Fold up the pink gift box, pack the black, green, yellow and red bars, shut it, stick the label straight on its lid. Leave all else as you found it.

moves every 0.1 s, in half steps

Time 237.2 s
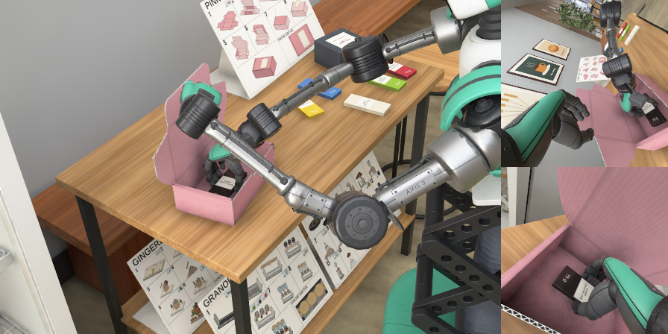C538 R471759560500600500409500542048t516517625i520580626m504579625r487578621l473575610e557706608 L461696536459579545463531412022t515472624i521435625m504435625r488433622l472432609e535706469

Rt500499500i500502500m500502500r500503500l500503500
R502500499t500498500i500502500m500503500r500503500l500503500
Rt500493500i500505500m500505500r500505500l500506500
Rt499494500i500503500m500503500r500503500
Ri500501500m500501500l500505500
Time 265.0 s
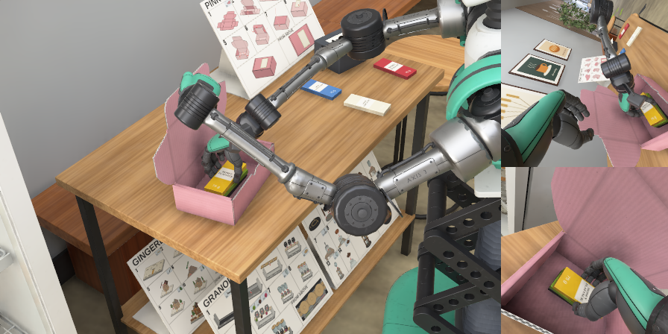C538 R470753561500600501409500542048t515515625i521578625m504577626r488576621l472574609e555689608 L461691536459579545463531412022t515472624i521435625m504435625r488433622l472432609e535703475

Rt500499500i500502500m500502500r500502500l500503500
Rt500498500i500502500m500502500r500503500l500503500
R500500500t500494500i500506500m500506500r500506500l500507500
Rt500495500i500504500r500506500l501508500
hold
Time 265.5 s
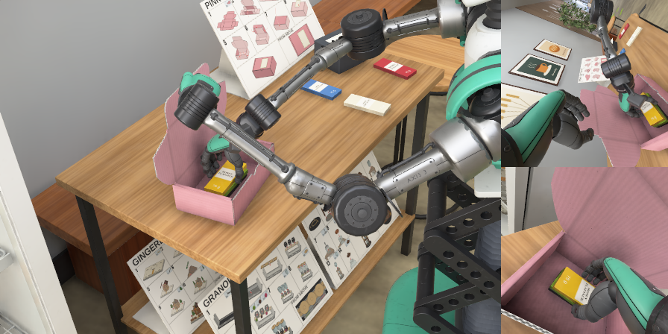C538 R470753561500600501409500542058t515510625i521583625m504583626r488582621l473582609e555689608 L461691536459579545463531412022t515472624i521435625m504435625r488433622l472432609e535703475

Rt500500499l500504500
hold
Rm500500499
hold
Rt500500501
hold
R501492502
R501456502
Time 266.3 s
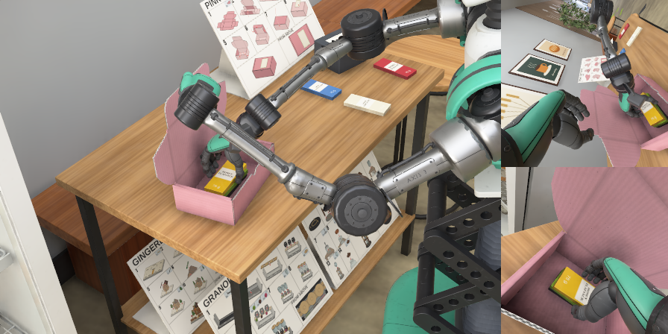C538 R470753561500600501409500542058t515510625i521583625m504584625r488584621l473586609e555689608 L461691536459579545463531412022t515472624i521435625m504435625r488433622l472432609e535703475

R502420503
R514416512500502500500
R533440525500506500500
R553474544500512500500e512484567
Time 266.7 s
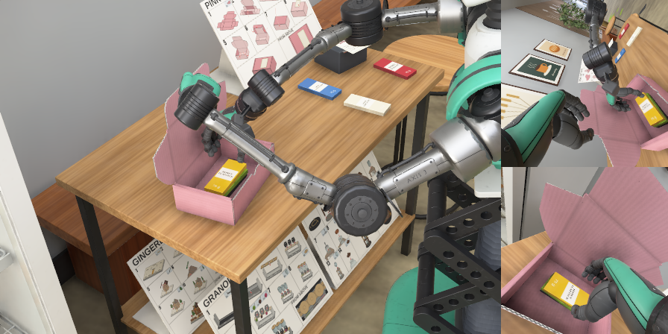C538 R474738563499600501410499544058t515510625i521583625m504584625r488584621l473586609e555683615 L461691536459579545463531412022t515472624i521435625m504435625r488433622l472432609e535703475

R570498559499518498500e521494578
R579510567500520497500e528504580
R581512569502520499500e533508576
R579514570502520499500e537508572
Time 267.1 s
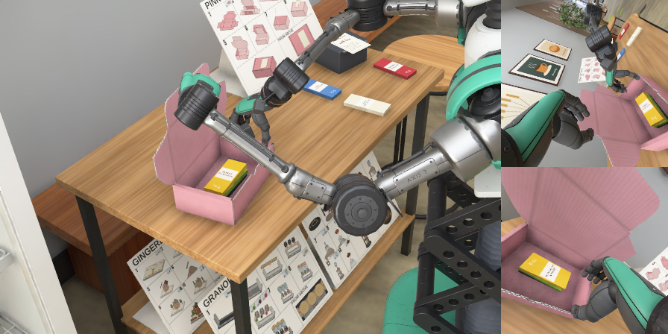C538 R489738577499600501417499556058t515510625i521583625m504584625r488584621l473586609e561683632 L461691536459579545463531412022t515472624i521435625m504435625r488433622l472432609e535703475

R577516571499522498500t500499499i500501500r500501500l500501500e542508569
R576516572499524498500e544508565
R574516574500524497500t500499500e546508561
R573518575500524497500e549506558
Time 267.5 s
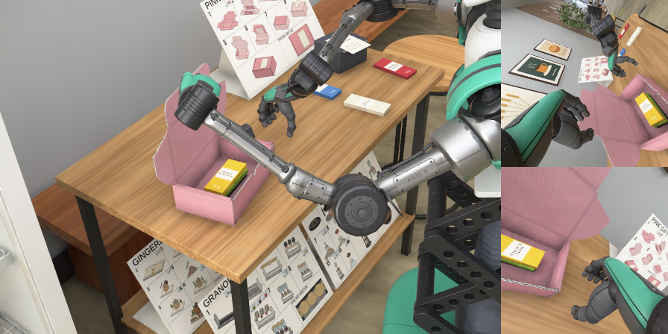C538 R505741592499600500427499569060t515509624i521584625m504584625r488585621l473587609e571685647 L461691536459579545463531412022t515472624i521435625m504435625r488433622l472432609e535703475

R573518575502524499500
R571518576502526499500
R570516577500528497500
R567518580500530497500
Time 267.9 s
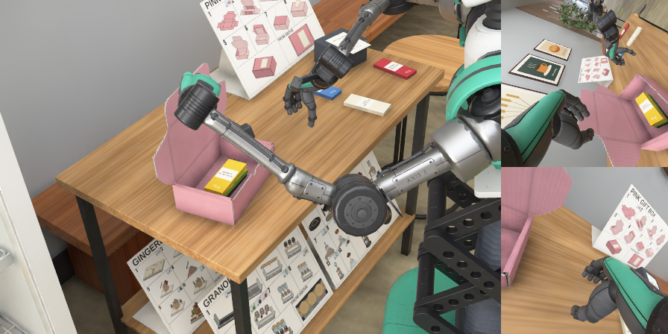C538 R520745608500600500441500581060t515509624i521584625m504584625r488585621l473587609e583686658 L461691536459579545463531412022t515472624i521435625m504435625r488433622l472432609e535703475

R565518581500530500500m500501500e567498542
R563518582500530500500e570494539
R563516582502532499500e570492536
R562516584500534497500e568492530
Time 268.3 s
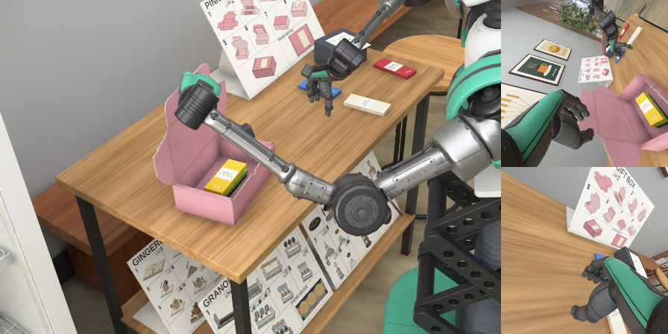C538 R534748626500600500461500592060t515509624i521584625m504585625r488585621l473587609e598686667 L461691536459579545463531412022t515472624i521435625m504435625r488433622l472432609e536703475

R559514583500534500500t500499500i500501500r500501500l500501500e570490526
R558514582500534500500e569488522
R558512582502536499500
R555510582502536499500
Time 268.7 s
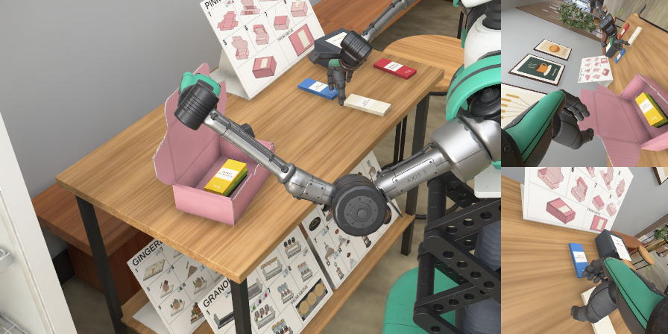C538 R546751644500600500487500599061t515509624i521585625m504585625r488585621l473588609e613683672 L461691536459579545463531412022t515472624i521435625m504435625r488433622l472432609e535703475

R552508578500536500500m500501500r500501500
R552504574500536500500
R553502573500536500500
R553500570500536500500
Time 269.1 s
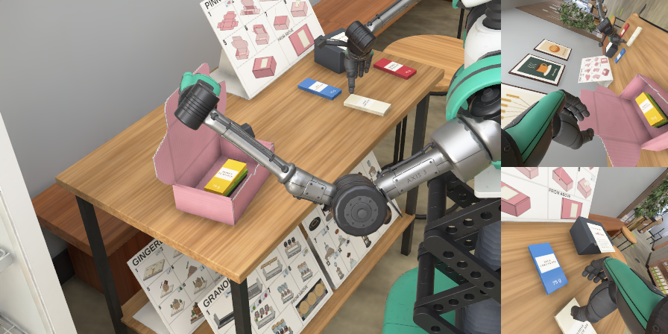C538 R557753660500600500513500599062t515508624i521585625m504585625r487586621l473588609e626680674 L461691536459579545463531412022t515472624i521435625m504435625r488433622l472432609e535703475

R555498569499536498500t500499500i500501500l500501500
R557496567502536499500
R558492563502536499500m500501500
R562488561500536500500
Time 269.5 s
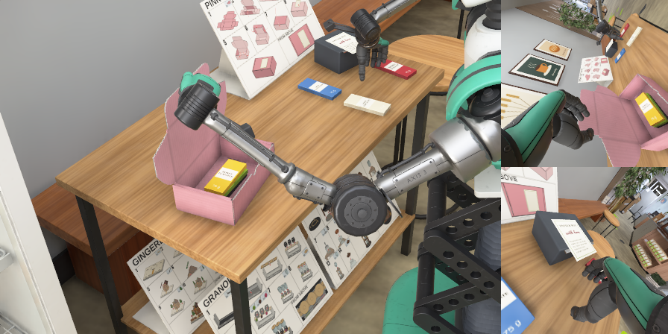C538 R570752675500600500540500592063t515508624i521586625m504586625r487586621l473589609e637676673 L461691536459579545463531412022t515472624i521435625m504435625r488433622l472432609e535703475

R564486561500536500500
R570484559500536500500
R571486556500536500500i500501500r500501500
R555508540500526500500
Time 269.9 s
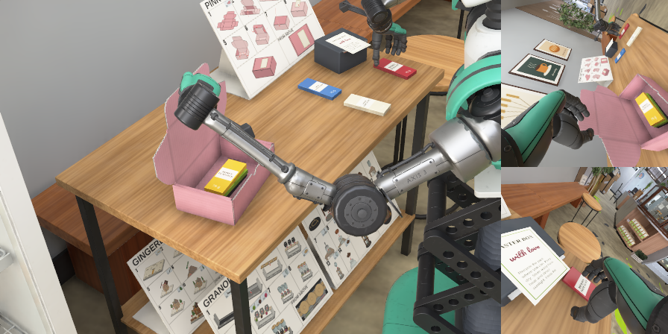C538 R584749688500600500563500578063t515508624i521586625m504586625r487586621l473589609e648671670 L461691536459579545463531412022t515472624i521435625m504435625r488433622l472432609e535703475

R536532525502516499500
R517528512
R502512503
R499502498500500500500
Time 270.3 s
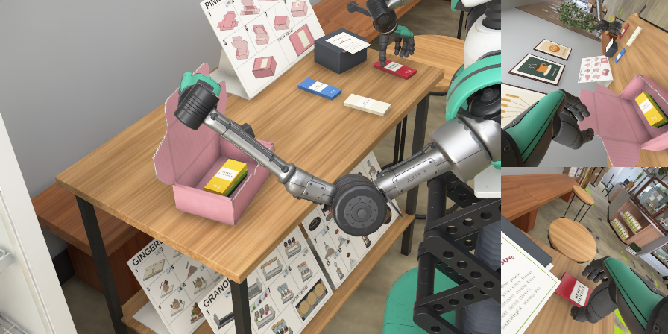C538 R589754691500600500568500573064t515508624i521587625m504586625r487587621l473589609e649671670 L461691536459579545463531412022t515472624i521435625m504435625r488433622l472432609e535703475

hold
hold
R504502499
R506504498500498500500
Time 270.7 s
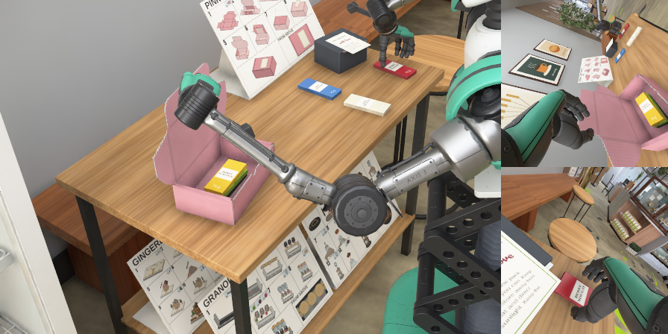C538 R589754691500600500568500573064t515508624i521587625m504586625r487587621l473589609e649671670 L461691536459579545463531412022t515472624i521435625m504435625r488433622l472432609e535703475

R507506497
R509506495499498498500
R509508495
R506508498498498501500
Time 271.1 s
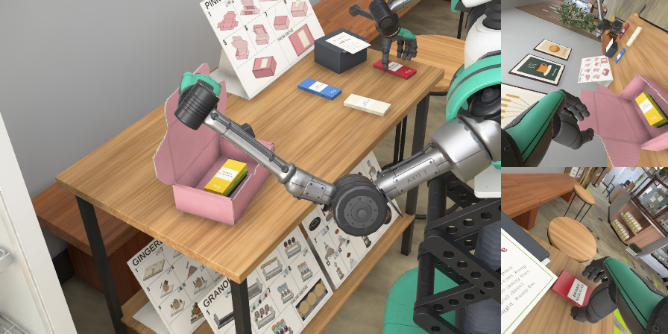C538 R591756690501600500567500574064t515508624i521587625m504586625r487587621l473589609e650671670 L461691536459579545463531412022t515472624i521435625m504435625r488433622l472432609e535703475

R503510498
R502510499
R500510500
R500512500
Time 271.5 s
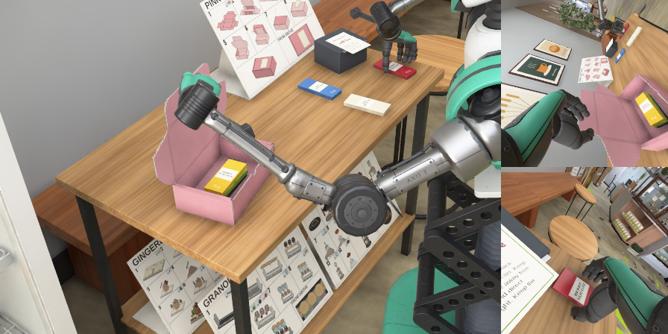C538 R591758690500600499567501574064t515508624i521587625m504586625r487587621l473589609e650671670 L461691536459579545463531412022t515472624i521435625m504435625r488433622l472432609e535703475

R500512500
R500510500
R500510500
R500510500
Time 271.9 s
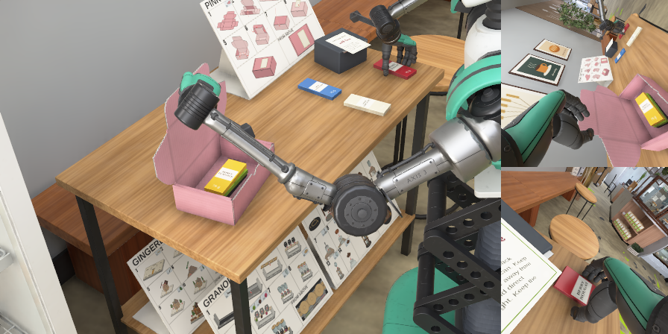C538 R591761690500600499567500574064t514508624i521586625m504586625r487587621l473589609e649671670 L461691536459579545463531412022t515472624i521435625m504435625r488433622l472432609e535703475

R500510500
R500500500t501499500
Rm501500501
hold
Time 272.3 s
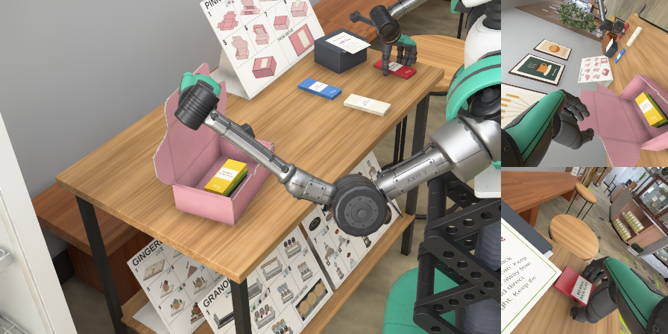C538 R591761690500600499567500574064t515507624i521587625m504586625r487587621l473589609e649671670 L461691536459579545463531412022t515472624i521435625m504435625r488433622l472432609e535703475

hold
R500500500m500501501
hold
R500500500500500500500t500502500i500498500m500499500r500498500l500498500
Rt500507500i500496500m500498500
R500500500t500512499i500493500m500497499
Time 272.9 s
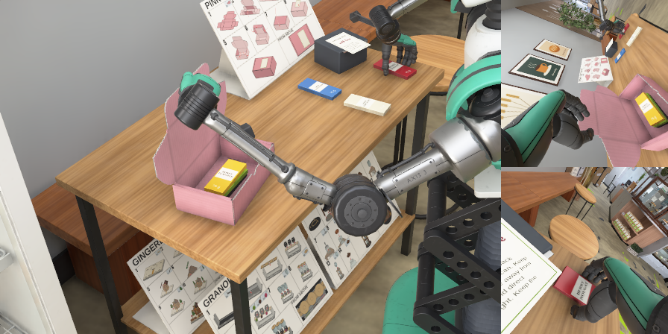C538 R591760690500600500567500574061t515509625i521585625m504586625r487586621l473587609e648671670 L461691536459579545463531412022t515472624i521435625m504435625r488433622l472432609e535703475

Rt500514499i500492500m500495500
R500498500i500493500m500494500r500497500l500498500
Rt500494500i500502500m500499500
Rt500496500i499500500m500497500r500495500l500495500
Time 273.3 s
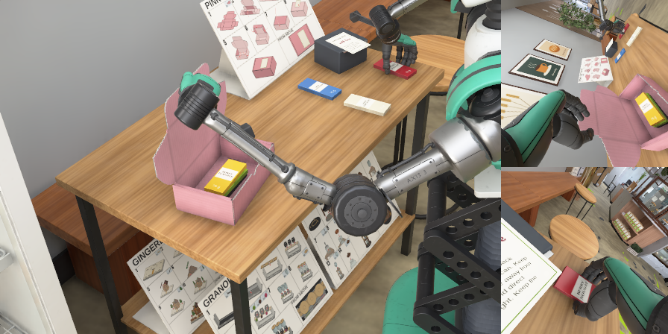C538 R591760690500600499567500574050t515516624i521581625m504581625r488583621l473585609e648671670 L461691536459579545463531412022t515472624i521435625m504435625r488433622l472432609e535703475

Rt500504500i500498500m500499500r500492500l500492500
Rt500512499i500494500m500498500
Rt501515498i500492499m500497499
Rr500498500
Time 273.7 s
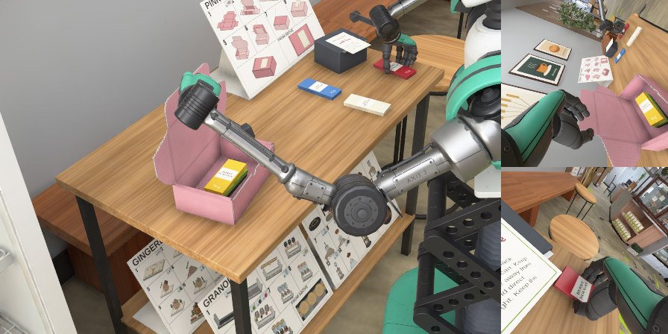C538 R591760690500600499567500574046t516518624i521579625m504579625r487578622l473577609e649671670 L461691536459579545463531412022t515472624i521435625m504435625r488433622l472432609e535703475

Rt500514498i500492499m500496500l500498500
Ri500492499r500497500
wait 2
R500460500 L502492499501502502500
R501422502 L506486498502504503500
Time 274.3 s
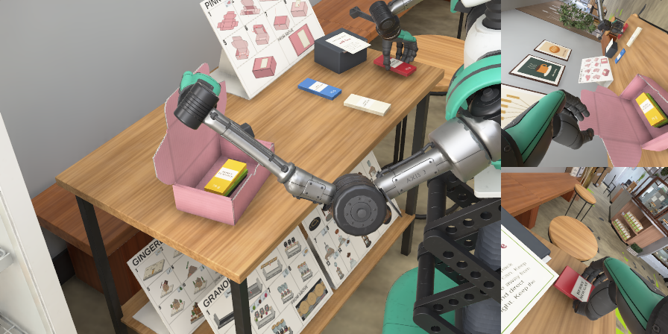C538 R591755690500600500567500574044t516519624i521578625m504578625r487578622l473576609e650670670 L461690536459579546462531413022t515472624i521435625m504435625r488433622l472432609e535703475

R504404499499498506500 L512484496502504503500
R508406501500496513500 L515488493502504503500
R513418507499496521500 L517492492502504503500
R517438515497496525500e573484457 L518494493
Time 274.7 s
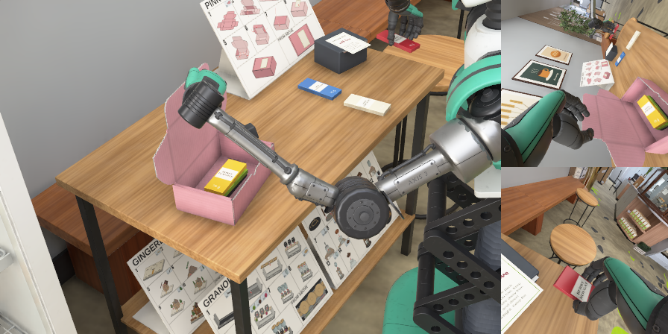C538 R592736691489599499565508576044t516519624i521578625m504578625r487578622l473576609e662665664 L465688535458577549459532415022t515472624i521435625m504435625r488433622l472432609e536704474

R512464511498496517500 L510498497501502502500
hold
hold
hold
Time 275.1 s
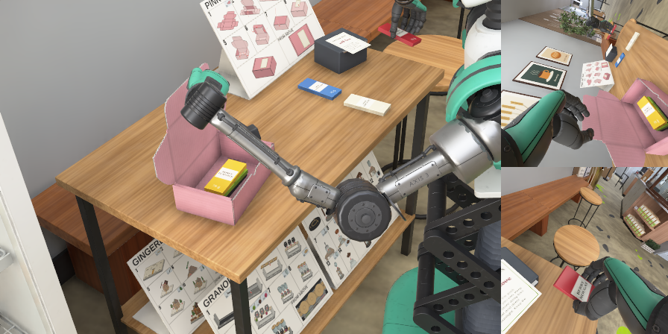C538 R593733692484599498563512577044t516519624i521578625m504578625r487578622l473576609e667664660 L465688534458576549458532415022t515472624i521435625m504435625r488433622l472432609e536705473

hold
hold
B503499500
B510496501
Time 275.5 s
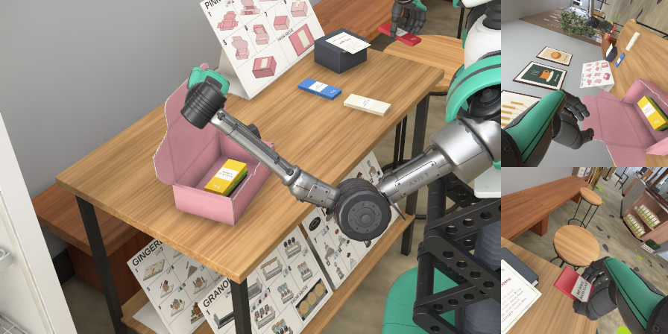C538 R593733692484599498563512577044t516519624i521578625m504578625r487578622l473576609e667664661 L465687535458576549458532415022t515472624i521435625m504435625r488433622l472432609e536705474

L498502501 B519492502
B524490502
B523490501
Rt499513497m500497499r501497499 B516494501
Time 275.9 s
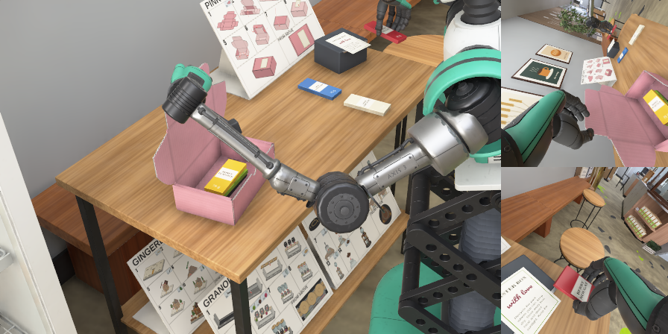C538 R583734699484599498563512577044t516519624i521578625m504578625r487578622l473576609e659664667 L456689541459577549459532415022t515472624i521435625m504435625r488433622l472432609e529705479

hold
hold
hold
hold
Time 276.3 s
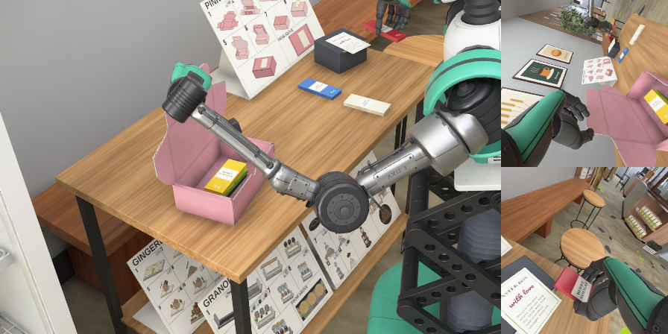C538 R583733698484599498563512577044t515519624i521578625m504578625r488578621l473576609e657664667 L457687539458576549459532415022t515472624i521435625m504435625r488433622l472432609e528705479

hold
hold
hold
hold
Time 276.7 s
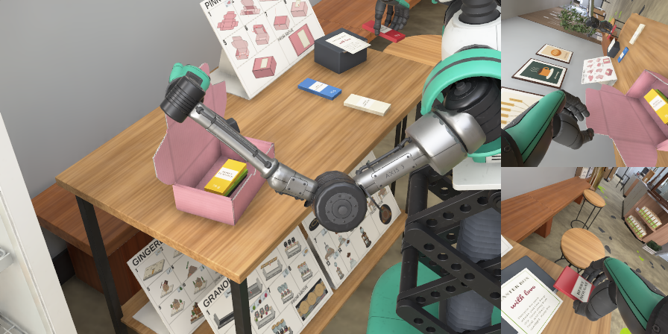C538 R583734699484599498563512577044t515519624i521578625m504578625r488578621l473576609e657664667 L456688540458576549459532415022t515472624i521435625m504435625r488433622l472432609e527705480

hold
hold
R458498490502486499500
R420496477503470498500
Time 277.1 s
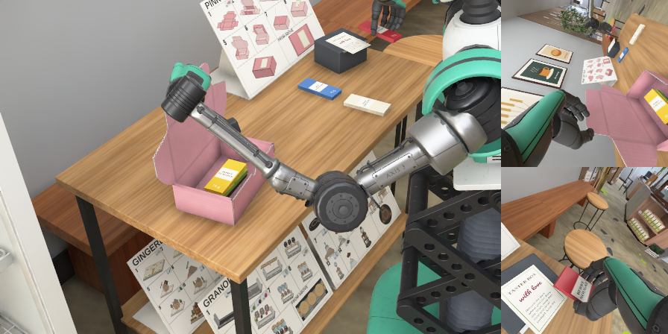C538 R577733697484599498557511581044t515519624i521578625m504578625r488578621l473576609e655665669 L456688540458576549459532415022t515472624i521435625m504435625r488433622l472432609e527705480

R405496468503464498500
R407496464503464498500
R411498459503466500500
R414498453503466500500
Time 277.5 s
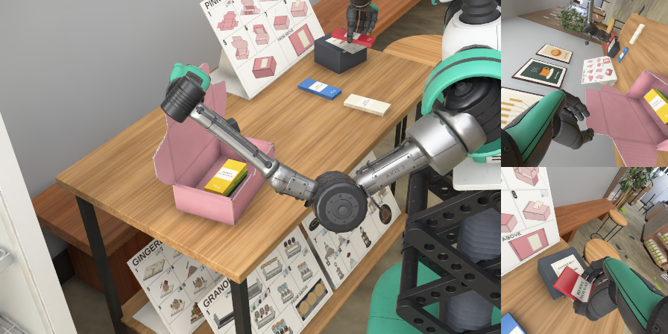C538 R558733689487599496534509594044t515519624i521578625m504578625r488578621l473576609e641669676 L456688540458576549459532415022t515472624i521435625m504435625r488433622l472432609e528705480

R416498447504464499500
R420498441503464498500
R423500436503466498500
R427500431503466500500
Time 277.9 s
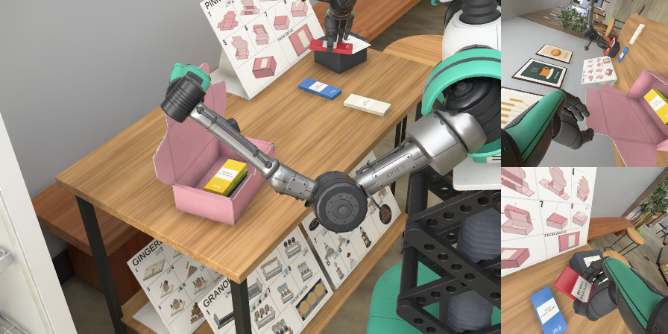C538 R541733676490599495509505599044t515519624i521578625m504578625r488578621l473576609e626674680 L456688540458576549459532415022t515472624i521435625m504435625r488433622l472432609e528705480

R430502425503466500500
R434500424502468499500
R438502422502468499500e428520496
R441502417503468500500e427514492
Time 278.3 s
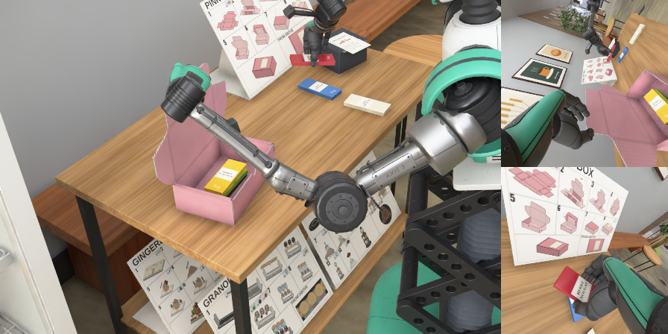C538 R527734659492600495484504599044t515519624i521578625m504578625r488578621l473576609e611680680 L456688540458576549459532415022t515472624i521435625m504435625r488433622l472432609e528705480

R444502414504470499500
R447502414503470498500
R450504412502470499500
R452502411502472499500
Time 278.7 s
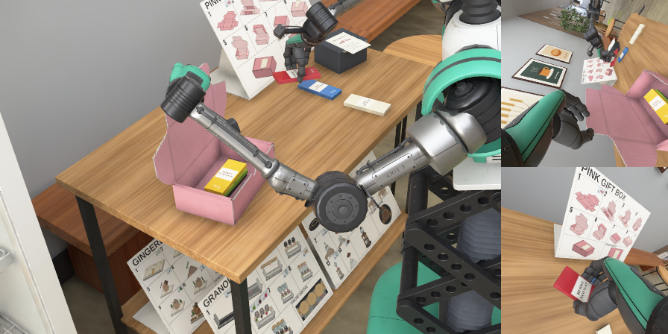C538 R516734640494600496463502593044t515519624i521578625m504578625r488578621l473576609e594684676 L456688540458576549459532415022t515472624i521435625m504435625r488433622l472432609e528705480

R454502411502474499500e428510471
R456502410502474499500e430508467
R458504408500474500500e433510461
R456504407500474500500e434510456
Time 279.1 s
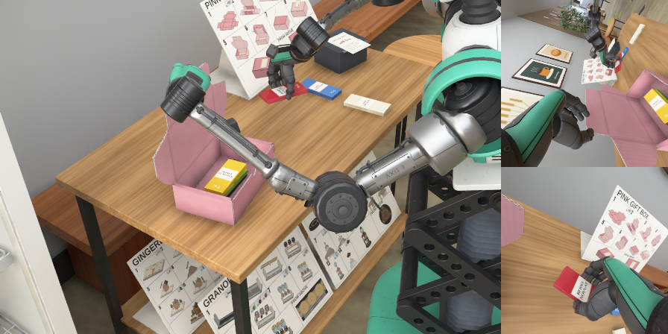C538 R506735621496600496446502584044t515519624i521578625m504578625r488578621l473576609e578686669 L456688540458576549459532415022t515472624i521435625m504435625r488433622l472432609e527705480

R458502408503474500500e436508452
R459502407503474500500e438506448
R459502407502476499500e441504445
R458502408502476499500e444504440
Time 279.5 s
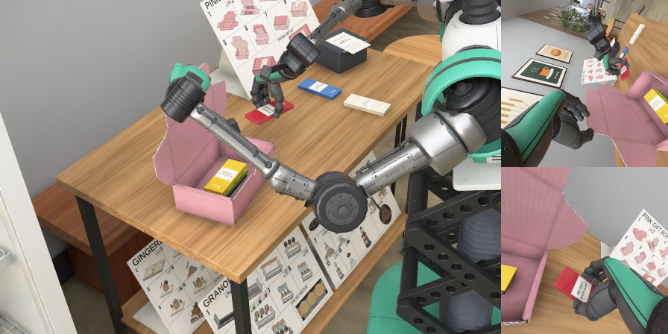C538 R497736601498600497431501572044t515519624i521578625m504578625r488578621l473576609e565688657 L456688540458576549459532415022t515472624i521435625m504435625r488433622l472432609e527705480

R458502408502476499500e449502436
R456500410501478502500e453500435
R454500411501478502500e456498433
R450500412500478500500e459496430
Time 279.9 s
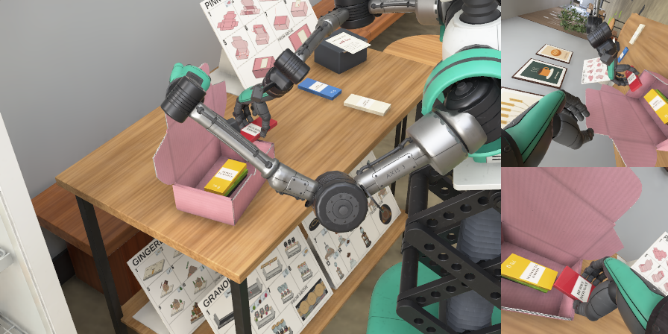C538 R487737581499600499420500559044t515519624i521578625m504578625r488578621l473576609e554688643 L456688540458576549459532415022t515472624i521435625m504435625r488433622l472432609e528705480

R445498416502478499500
R441498419502478499500
R436496423500478500500
R435494434501480502500
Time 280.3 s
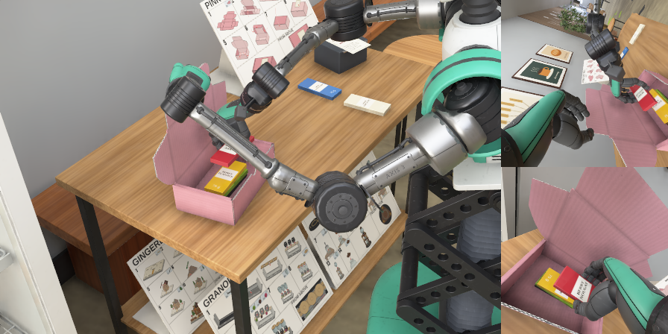C538 R476737566501600500412501547044t515519624i521578625m504578625r488578621l473576609e547687625 L456688540458576549459532415022t515472624i521435625m504435625r488433622l472432609e528705480

R458496460501486502500
hold
hold
hold
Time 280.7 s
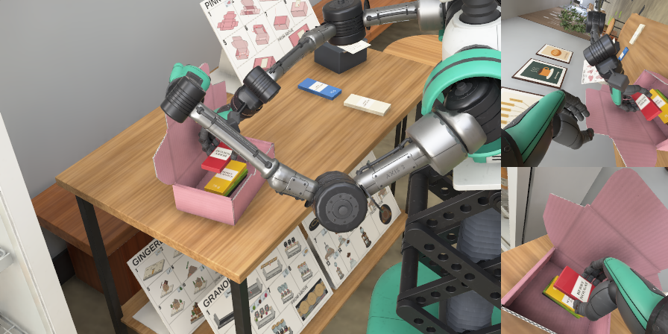C538 R471736561500600500409500542044t515519624i521578625m504578625r488578621l473576609e545686619 L456688540458576549459532415022t515472624i521435625m504435625r488433622l472432609e528705480

R498498501
R498504501498500501500
R498536501e502510499
R497568502498502501500t501513498r500497500e503524495
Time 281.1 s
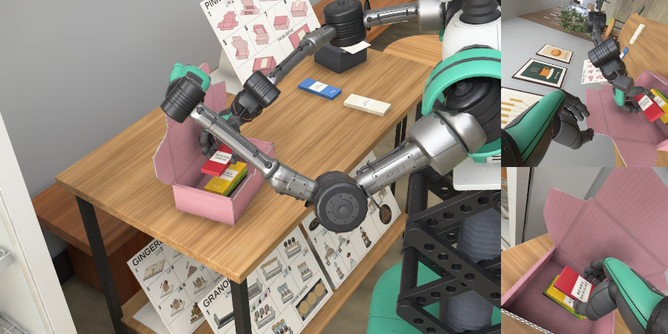C538 R470739561500600500409500542044t515519624i521578625m504578625r488578621l473576609e545687619 L456688540458576549459532415022t515472624i521435625m504435625r488433622l472432609e528705480

R498566501
R500548500t500510499i500494500m500498500r500498500
R500522500t500503500i500498500m500499500r500499500
Rt499500500i500501500m500501500r500501500l500501500
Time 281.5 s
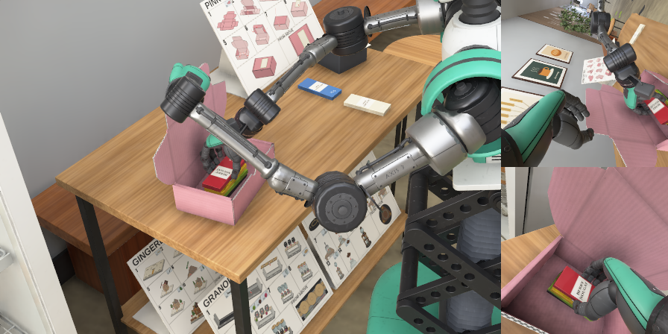C538 R470750561500600499409500542046t516518624i521579625m504579625r488578622l473576609e546692618 L456688540458576549459532415022t515472624i521435625m504435625r488433622l472432609e527705480

Rt500499500i500501500m500501500r500502500l500502500
Rt500499500i500502500m500502500r500502500l500503500
Rt500498500i500502500m500503500r500503500l500503500
Rt500494500i500505500m500505500r500504500l500505500
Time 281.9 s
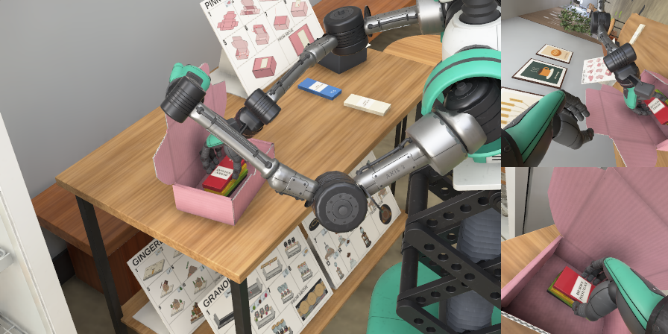C538 R470750561500600499409500542051t515516624i521581625m504582625r488581622l473579609e546692618 L456688540458576549459532415022t515472624i521435625m504435625r488433622l472432609e527705480

Ri500504500m500503500r500504500l500505500
Ri500501500m500501500l500504500
Rl500504500
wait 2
R500460500 L498504494507494489500i500499500m500499500l500499500
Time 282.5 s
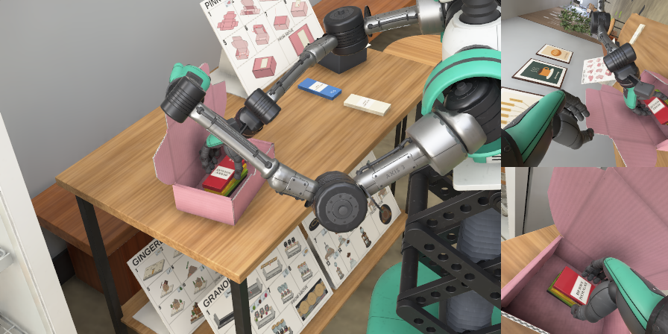C538 R470750561500600499409500542058t515511624i521584625m504584625r488584622l473586609e546692618 L456688540458576549459532415022t515472624i521435625m504435625r488433622l472432609e528705480

R503420500 L493510488512488477500t500501500
R505402503498500501500e494456518 L490512485516486472500
R507404509497500502500t500501500r500499500l500499500e496454524 L490512485516486472500r500499500
R510404515495502504500t499500500i500499500m500499500 L492512483516484472500
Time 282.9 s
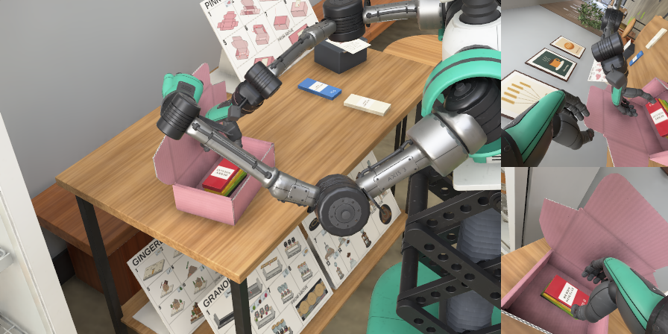C538 R471732562498600498409499542058t515511624i521584625m504584625r488584622l473586609e545684622 L454690537468578554474547416024t514473624i521434625m504434625r488433622l472431609e529707479

R512406516495502504500i500499500m501500500 L492512483516484472500i500499500m500499500l500499500
R513408520495502504500m500499500 L492514483516484472500
R513408523494502505500r500499500l499499500 L490512485516486472500t501501500
R511410530492504506500t501505500i500498500e509464534 L490512485516486472500
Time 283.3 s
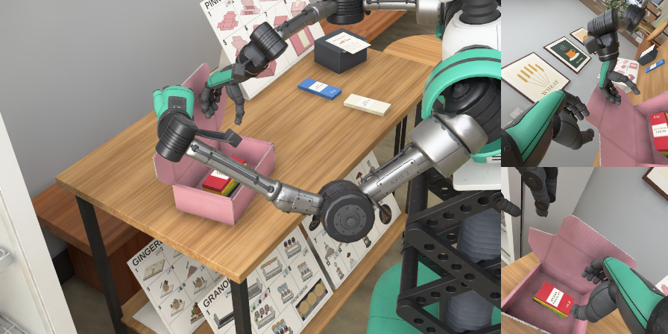C538 R473712566494600494410498544057t515511624i521583625m504583625r488583622l473585609e546677628 L453693534478577560495561421025t515473624i521433625m504433625r488433622l472430609e531710479

R508416539492504506500t500502500m500498500r500499500l500499500 L492512486514486473500r500499500l500499500
R508424552491504507500t500504500i500498500r500499500 L493514485514484473500
R507434561488504510500t500500499m500498500r500498500l500499500 L492514483516484472500t500501500i500499500m500499500
R505448573486506511500t500499500 L492514483516484472500
